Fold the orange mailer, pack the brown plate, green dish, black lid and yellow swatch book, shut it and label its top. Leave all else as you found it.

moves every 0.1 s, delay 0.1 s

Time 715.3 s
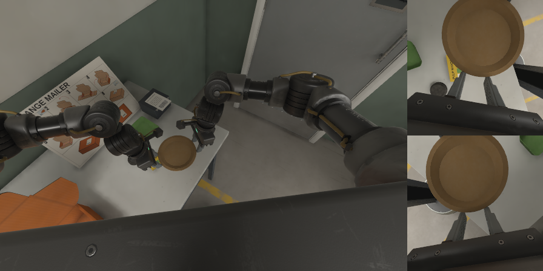C560 R492666335477597491462500592039e567589332 L454666319523597510539500408040e380586300 E493560

B490500503
B490500503
B489500503
B489500504
B490500503
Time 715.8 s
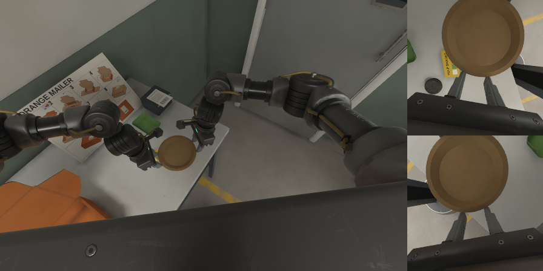C560 R492666335477597491462500592039e566589332 L454666319523597510539500408040e380586300 E493560

B490500503
B490500503
B491500503
B492500502
B493500502
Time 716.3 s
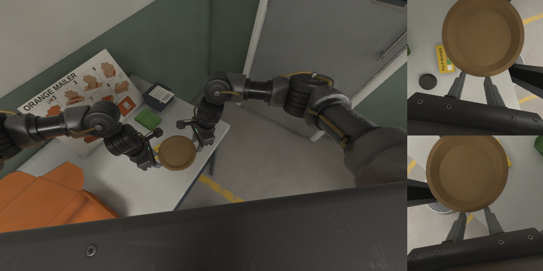C560 R492666335477597491462500592039e566589333 L454666319523597510539500408040e380586301 E493560

B495500501
B496500501
B497500501
hold
hold
